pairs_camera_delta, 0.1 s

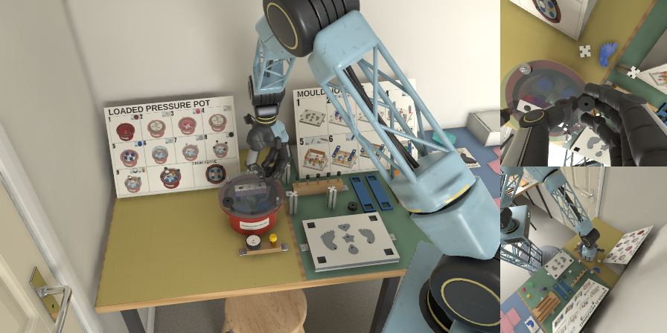R 52 10 1292, 4 77 64, 84 -37 39, 23, tips 0 -20 175, 30 10 174, 0 27 179, -30 6 173. Camera 974, -4 -77 -64

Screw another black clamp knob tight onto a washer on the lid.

position x=-1 y=+0 z=+0 rotation rx=+1.1 ry=+19.7 rz=+16.3 grip=-15 thumb thumb_x=+0 thumb_y=+19 thumb_z=-9 index index_x=+0 index_y=+0 index_z=+0 middle middle_x=+0 middle_y=-23 middle_z=-7 ring ring_x=+0 ring_y=+0 ring_z=+0
